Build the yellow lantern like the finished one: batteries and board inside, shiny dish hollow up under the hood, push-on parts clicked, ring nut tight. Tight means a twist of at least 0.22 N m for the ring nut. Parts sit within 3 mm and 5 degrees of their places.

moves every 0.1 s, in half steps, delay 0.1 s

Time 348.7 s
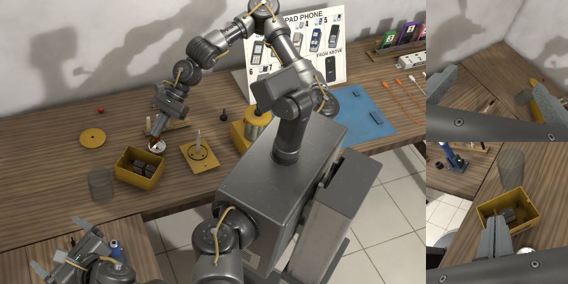C550 R468813507460567438416501555000e546750581 L432751383433540563560479577110e514750295

R408532483499472502500
R434536491500480500500
R465532496500490503500
R487518500502496501500
hold
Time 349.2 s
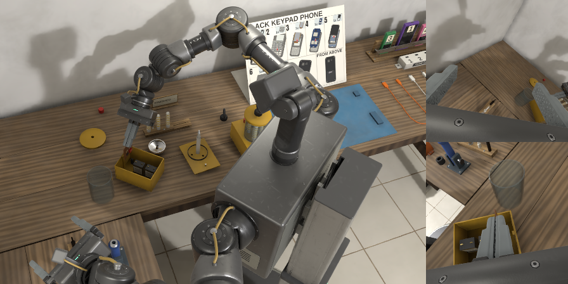C550 R451821504471567431408500539000e530754572 L431751383433540563560479577110e514750295

hold
hold
R500522500
R499544502499500502500
R502554501
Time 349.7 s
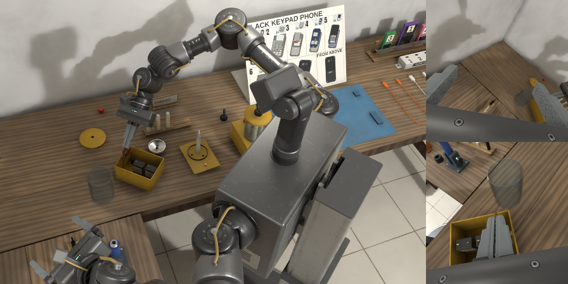C550 R451823504471567432408500539000e530756572 L432751383433540563560479577110e514750295

R499544502
R500532500
R500522500
R501518498
R500514500
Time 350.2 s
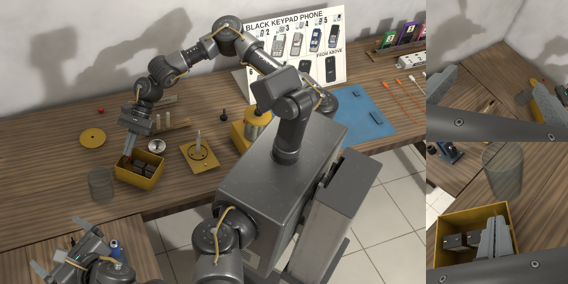C550 R451832504471566431408500539000e529762571 L432751383433540563560479577110e514750295

R500510500
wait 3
R502504501
R503504500
R503502502
hold
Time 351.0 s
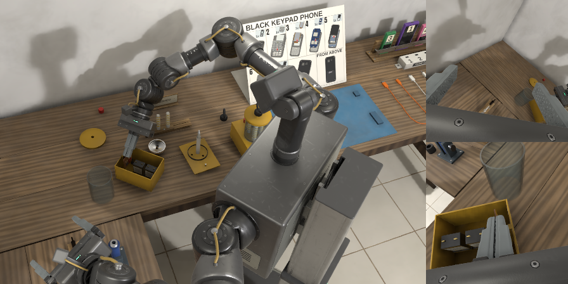C550 R451833504471566431408499539000e529762571 L432751383433540563560479577110e514750295

R499502504
R496500502
R496500499
R497500498
R498500496
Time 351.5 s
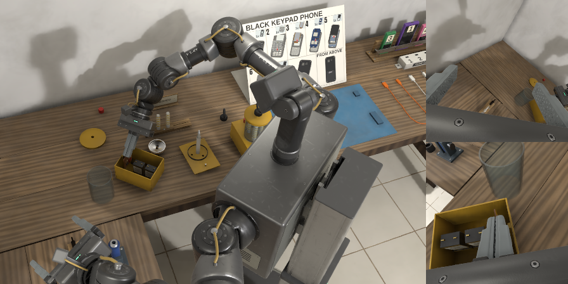C550 R451833504471566431408500539000e529762571 L432751383433540563560479577110e514750295

R501498496
R505498496
R506500499
R505500504
hold
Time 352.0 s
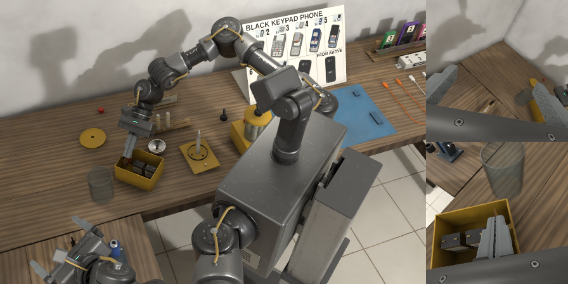C550 R451833504471567431408500539000e529762571 L432751383433540563560479577110e514750295

R500502503
R497504500
hold
hold
hold
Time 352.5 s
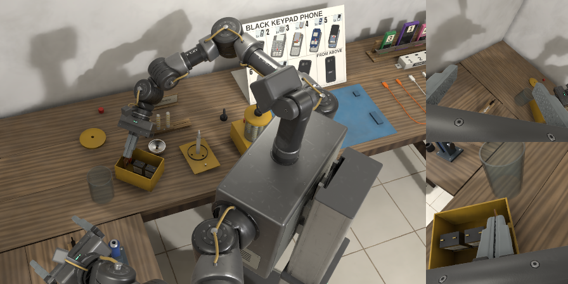C550 R451834504471567431408500539000e529763571 L432751383433540563560479577110e514750295

R500508500
R500516500
R500524500
R500524500
R500520500
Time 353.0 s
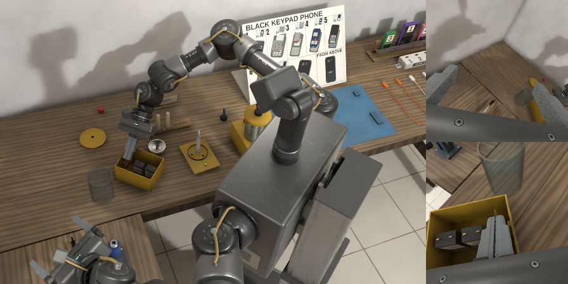C550 R451838504471567431408500539000e528765571 L432751383433540563560479577110e514750295

R500512500e497504498
R500506500e497496498
hold
hold
hold
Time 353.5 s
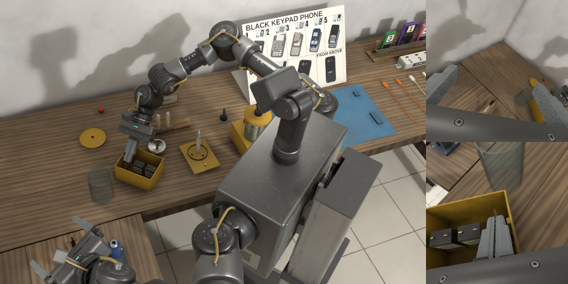C550 R451839504471567431408500539000e528765570 L432751383433540563560479577110e514750295

R500500500500500500510
R500500500500500500508
hold
hold
hold
hold
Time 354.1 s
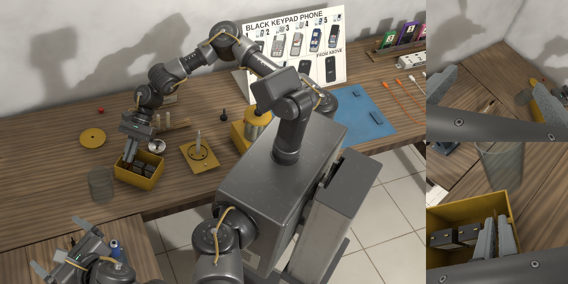C550 R451839504471567431408500539006e528765570 L432751383433540563560479577110e514750295

hold
hold
hold
hold
R502472501
R502444501
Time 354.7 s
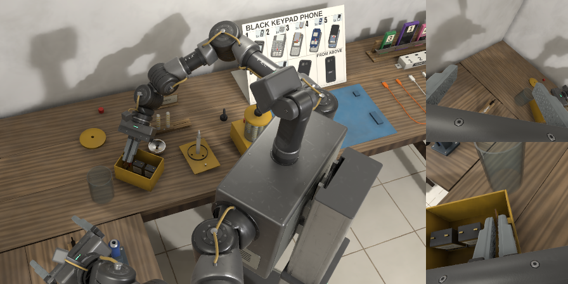C550 R451839504471567431408500539006e528765570 L432751383433540563560479577110e514750295

R500428500
R501440498
R500464500
R499484502
hold
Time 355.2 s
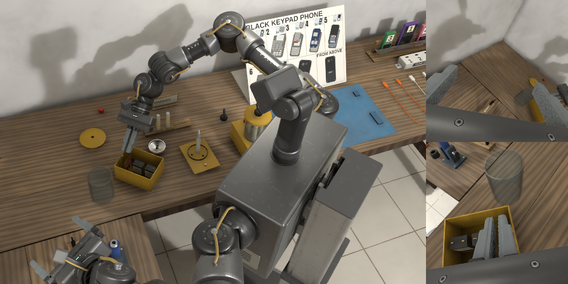C550 R451827504471567431408500539006e530757571 L432751383433540563560479577110e514750295

R500500500
hold
R512498504501496498530
R533494512505490496500
R560488523511480496500
R584482531515472496500
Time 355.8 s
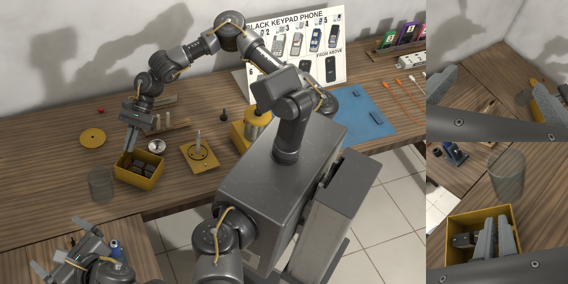C550 R455826505475568431406500535019e532754573 L431751383433540563560479577110e514750295

R598480536518466496500
R603478539519466494500
R601480538521464496500
R603478539520464497500
R603478539521464498500
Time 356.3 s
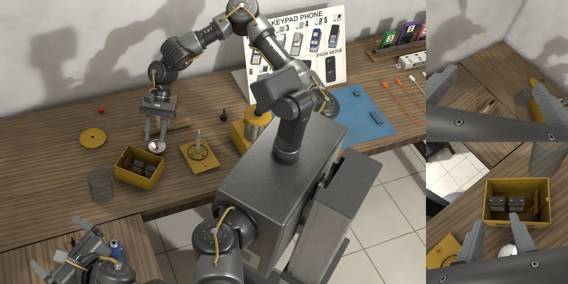C550 R478821514494579439400500509036e541739576 L432751383433540563560479577110e514750295

R604478541520464500500e544430501
R602480541520464500500
R596480539519466502500e546452505
R584482535517470500500e544470508
R564486528514478501500
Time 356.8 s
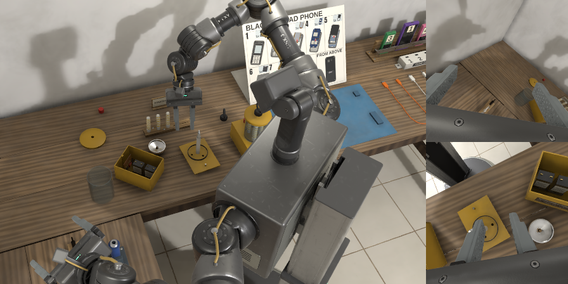C550 R501816523509588453402499481036e553726577 L432751383433540563560479577110e514750295

R540492517507486500500
R518496509
hold
R500500500
hold
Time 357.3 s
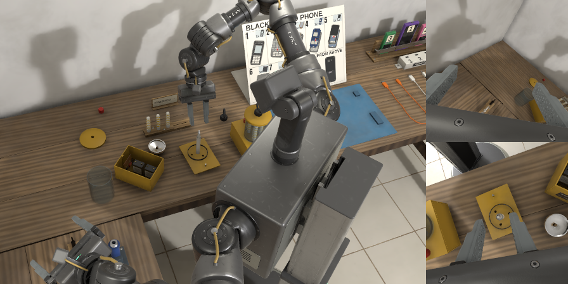C550 R508815527512590457404500473036e556724577 L432751383433540563560479577110e514750295

R500502500
R501520498501498498500
R501542496
R499554494
R501556496
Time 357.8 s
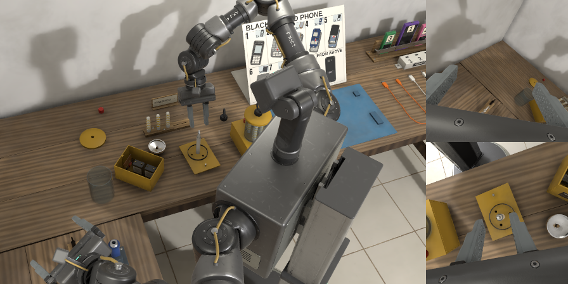C550 R509820526513590458404501472036e552728578 L432751383433540563560479577110e514750295

R501552496
R504550495502500501500
R502548494e487546510
R502550494e489548512
R502548494
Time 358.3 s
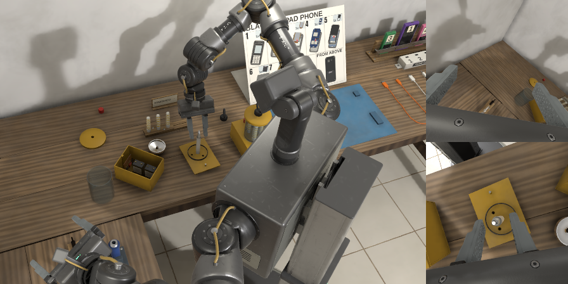C550 R509832525513590459404501472036e549738580 L432751383433540563560479577110e514750295

R502542497
R502524497
hold
hold
R500500500
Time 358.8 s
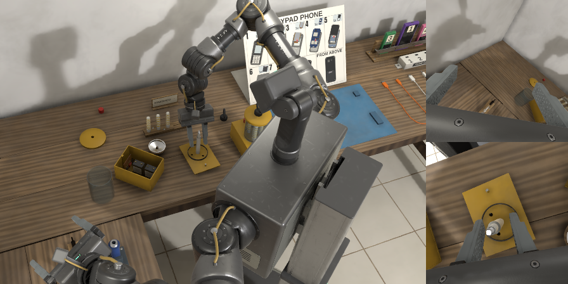C550 R509839524513590459404501472036e547742580 L432751383433540563560479577110e514750295

hold
R500500500500500500471
R500500500
hold
hold
hold
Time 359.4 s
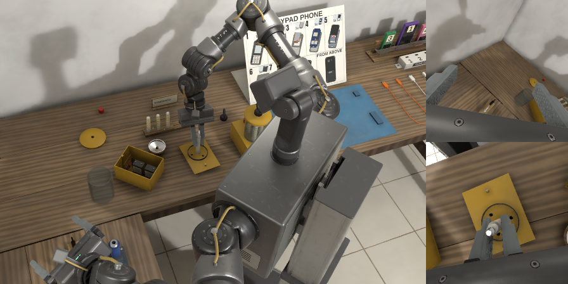C550 R509839524513590459404501472013e547742580 L432751383433540563560479577110e514750295

hold
R500486500500502500500
R500462500500506500500
R496446499500516500500
R494446498500528500500
R491458498500538500500
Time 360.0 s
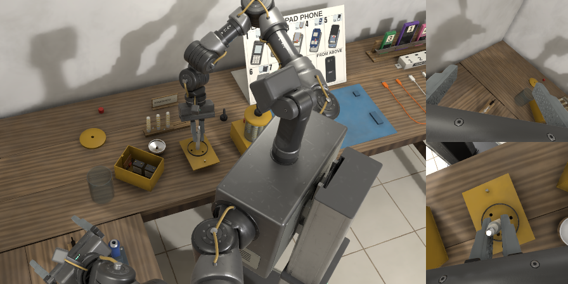C550 R508831524509590458402501481013e552738581 L432751383433540563560479577110e514750295

R488466499499542502500
R488472499500542500500
R488474499500540500500
R488476499500542500500
R488478499499542502500e528492506
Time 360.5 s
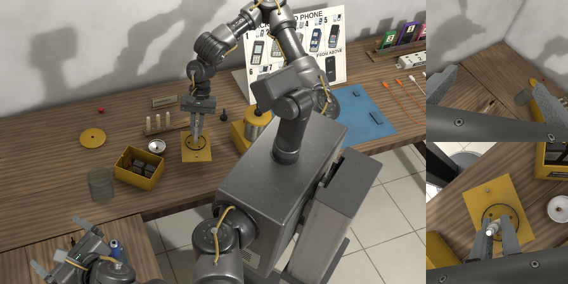C550 R506824523494590457401500516013e560737584 L432751383433540563560479577110e514750295

R488478499499542502500
R487480500500540500500
R486480499500540500500
R486482499500542500500
R486484499500542500500
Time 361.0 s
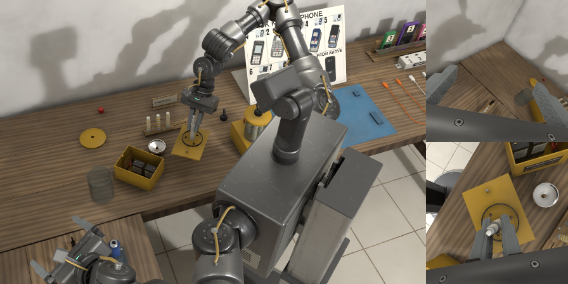C550 R502819523479590462413500549013e564735585 L432751383433540563560479577110e514750295

R484486501500542500500
R483488500500540500500
R481490498500542500500e489482492
R480492497500542500500e481478486
R478492499500542500500
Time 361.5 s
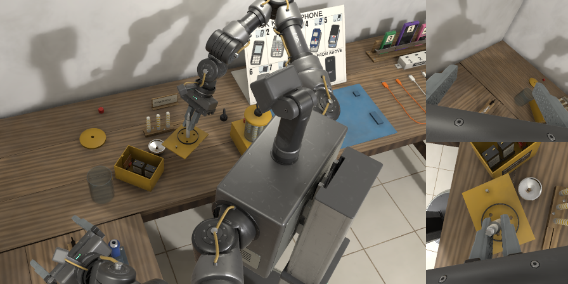C550 R498816523467590472435500576013e563731583 L432751383433540563560479577110e514750295

R478494499500540500500
R477496500500542500500
R477498500500542500500
R476498499500542500500
R476498499500542500500
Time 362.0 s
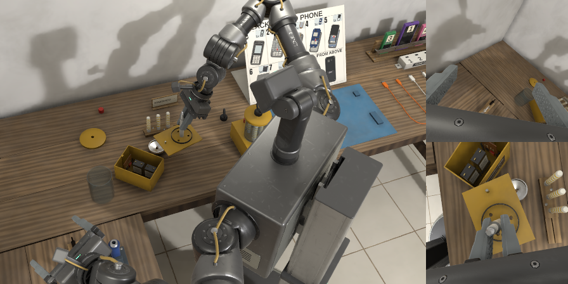C550 R493816523460590484464500593013e555727579 L432751383433540563560479577110e514750295

R474498498500542500500
R476500499502542501500e448470459
R476500499502542501500
R477500500500542500500
R477498500500542500500
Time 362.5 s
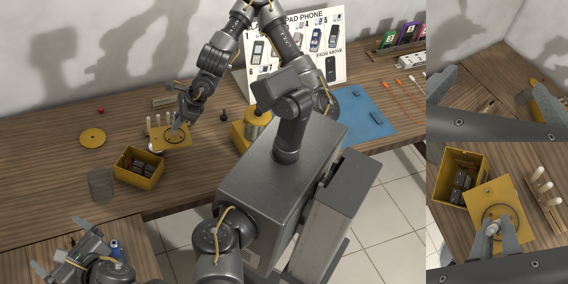C550 R487816523457590499498500600013e543721569 L432751383433540563560479577110e514750295

R477498500500542500500
R478500499500542500500
R478500499500542500500
R478498499500542500500e454478441
R478498499502540501500
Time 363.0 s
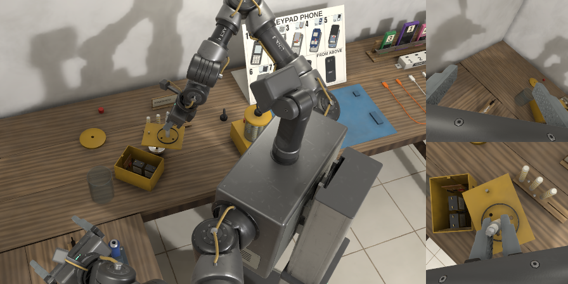C550 R481816523459590514533500595013e532717557 L432751383433540563560479577110e514750295

R483498500502536501500
R486500499500530500500
R490500500500522500500
R494500501500512500500
R499500502500506500500
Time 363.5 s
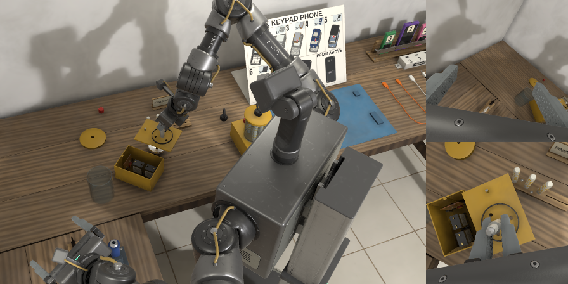C550 R478816523463590523553500585013e525715549 L432751383433540563560479577110e514750295

R500498500
hold
hold
R490500483499500502500
R479502464498500503500
R464502441495500506500
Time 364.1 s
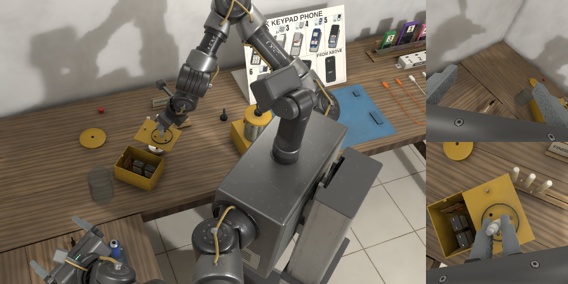C550 R477816521463590523554501584013e523715546 L432751383433540563560479577110e514750295

R456502429497500508500e460506443
R453502422496500509500e458506436
R455502426496500509500e463506440
R466506442
R476512462496500505500
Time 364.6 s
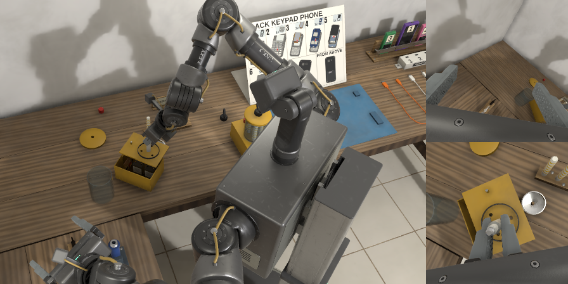C550 R467816504458588520554507584013e514717533 L432751383433540563560479577110e514750295

R489512482
R496510495
R500508500
R500510500
R500512500
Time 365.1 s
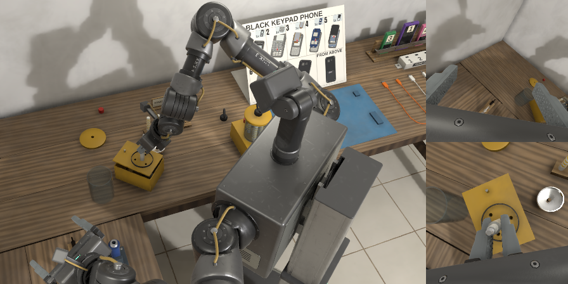C550 R464819501457588519554508584013e512720531 L432751383433540563560479577110e514750295

R502512501
R506508502
R510502503
R508500503501500498500
R502500501504500495500
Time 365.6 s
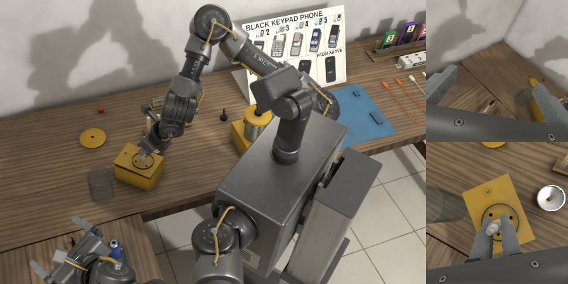C550 R465821501456588519554508584013e511721532 L432751383433540563560479577110e514750295

R498504499506500492500
R497506498507500490500
R497506498506500492500
R497506498503500492500
hold
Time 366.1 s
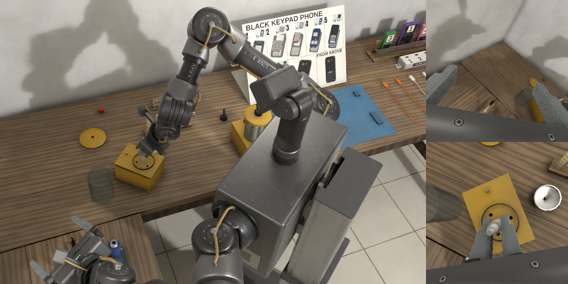C550 R465822501462590523554501584013e510721528 L432751383433540563560479577110e514750295

R500502500501500498500
hold
hold
hold
R500510500
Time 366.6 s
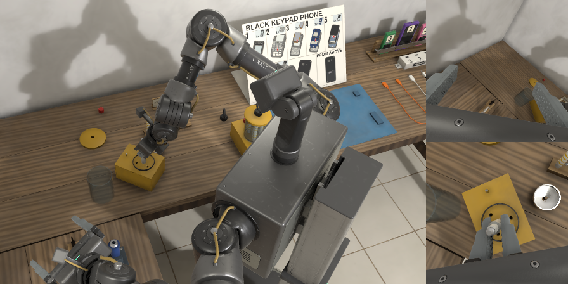C550 R465823501463590524554500584013e509722527 L432751383433540563560479577110e514750295

R500522500
R500530500
R500538500
R500544500
R502548501
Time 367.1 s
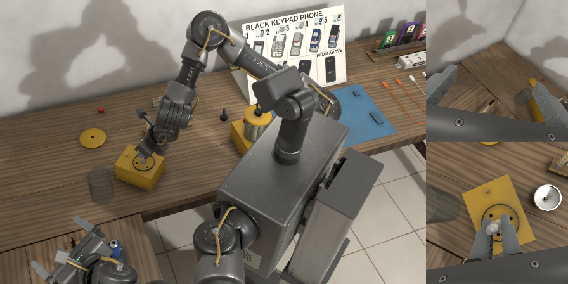C550 R465823501462589525555500584013e508723526 L433751382433539563560479577110e514750295

hold
R502542501
R502530501
R502516501
R500506500e504496505
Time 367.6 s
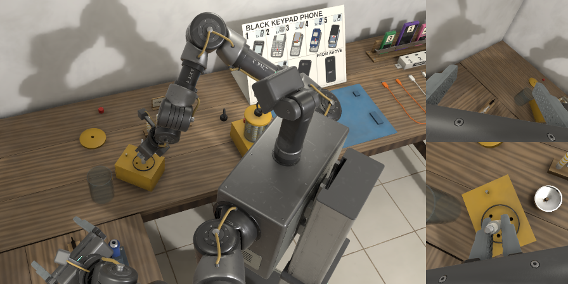C550 R465824501461588525554500584013e508723526 L432751382433540563560479577110e514750295

R500498500
R500496500
hold
hold
hold
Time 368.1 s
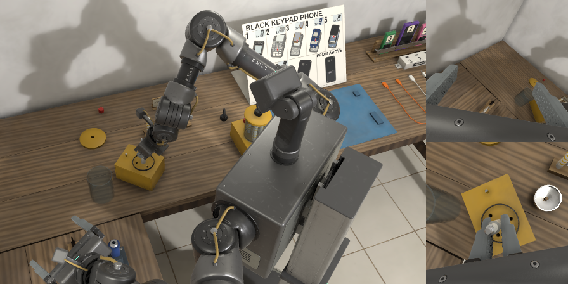C550 R464824501463590524554500584013e509722526 L432751383433540563560479577110e514750295

hold
R503500500498500499517
hold
hold
R500500500
hold
